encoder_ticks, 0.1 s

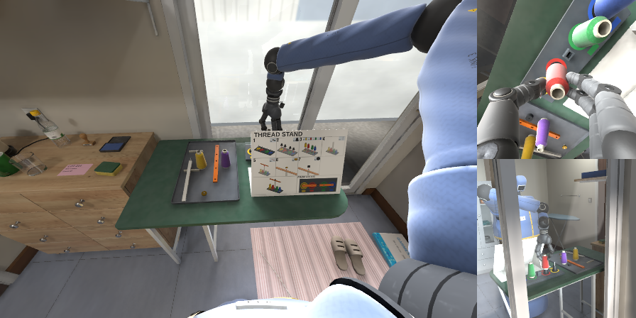R joints 119 38 -128 93 -70 22 -60, 830 -325 146, -2 0 -100, -93 -37 2, 33, tips 0 -29 177, 15 27 178, -15 26 178. Torso joints 616. Base. Camera 139 -22 637, 72 -14 -68, -19 -98 0
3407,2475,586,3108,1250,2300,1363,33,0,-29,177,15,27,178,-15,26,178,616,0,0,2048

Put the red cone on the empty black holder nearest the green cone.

3392,2477,578,3115,1273,2281,1373,18,0,-15,173,15,15,175,-15,17,175,616,0,0,2048
